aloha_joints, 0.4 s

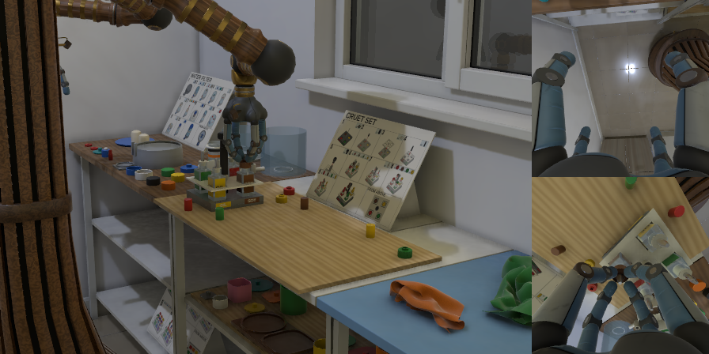R joints 32 56 -102 104 54 -88 -14, 550 -7 159, 0 0 -100, -1 100 0, 24, tips 0 -21 178, 22 1 180, 0 22 179, -22 0 179. L joints 21 68 101 131 -66 -97 -21, 111 655 309, 0 0 -100, 66 -75 0, 195, tips 0 110 179, 110 0 179, 0 -110 179, -110 0 179. Torso joints 560. Base. Camera -548 -2062 698, 48 84 -25, 87 -49 0
[0.358, 1.186, 1.756, 2.278, -1.155, -1.685, -0.358, 1.00, 0.000, 0.110, 0.179, 0.110, 0.000, 0.179, 0.000, -0.110, 0.179, -0.110, 0.000, 0.179, 0.554, 0.986, -1.780, 1.809, 0.951, -1.533, -0.247, 0.12, 0.000, -0.021, 0.178, 0.022, 0.001, 0.180, 0.000, 0.022, 0.179, -0.022, 0.000, 0.179, 0.560, 0.000, 0.000, 0.000]

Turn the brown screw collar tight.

[0.359, 1.186, 1.755, 2.279, -1.155, -1.685, -0.359, 1.00, 0.000, 0.110, 0.179, 0.110, 0.000, 0.179, 0.000, -0.110, 0.179, -0.110, 0.000, 0.179, 0.541, 1.023, -1.818, 1.797, 0.976, -1.487, -0.473, 0.12, 0.000, -0.022, 0.178, 0.022, 0.000, 0.179, 0.000, 0.022, 0.179, -0.022, 0.000, 0.179, 0.560, 0.000, 0.000, 0.000]
